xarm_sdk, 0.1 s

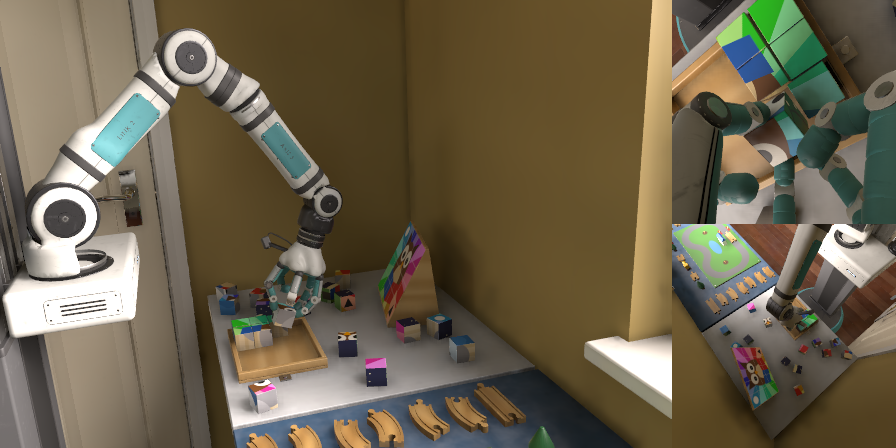R 470 103 85, -37 0 -93, 93 0 -37, 36, tips 0 -31 147, 26 -8 108, 13 19 147, -13 19 147, -25 -8 108. Base. Camera 258 -1185 631, 24 93 -27, 96 -26 -6
arm.set_servo_cartesian([470.1, 103.4, 84.6, -158.2, 0.2, 90.3])
arm.set_gripper_position(195)
arm.move_thumb(0.0, -31.5, 147.3)
arm.move_index(25.9, -8.2, 108.3)
arm.move_middle(13.1, 19.5, 146.7)
arm.move_ring(-13.5, 19.2, 147.0)
arm.move_little(-25.4, -8.2, 108.3)
base.move(0.0, 0.0, 0.0)

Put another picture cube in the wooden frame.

arm.set_servo_cartesian([469.0, 103.6, 60.6, -158.4, 0.4, 90.6])
arm.set_gripper_position(117)
arm.move_thumb(0.0, -17.7, 141.4)
arm.move_index(26.0, -8.2, 108.3)
arm.move_middle(10.8, 8.8, 142.2)
arm.move_ring(-11.8, 9.3, 142.9)
arm.move_little(-25.5, -8.2, 108.2)
base.move(-0.1, -0.2, 0.0)
